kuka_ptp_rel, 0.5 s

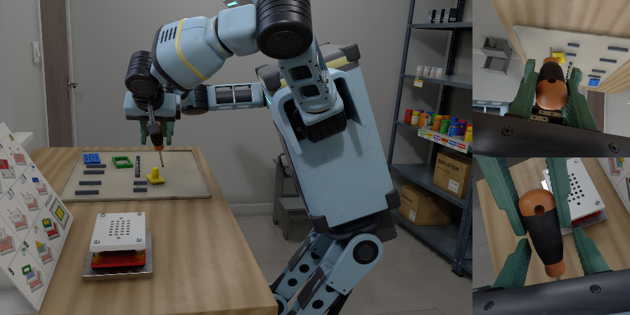R joints 104 1 -67 87 -93 70 -9, 450 189 235, -2 67 -74, 100 1 -1, 52. L joints -4 135 20 109 -6 53 93, 448 214 262, 0 -70 -72, 100 -1 0, 33. Torso joints 442. Base. Camera 288 1273 491, -4 -96 -26, -100 3 5

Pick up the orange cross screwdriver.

R: PTP_REL {A1 1.64, A2 2.72, A3 2.12, A4 2.42, A5 2.35, A6 2.29, A7 0.53}
L: GRIP(0.1)
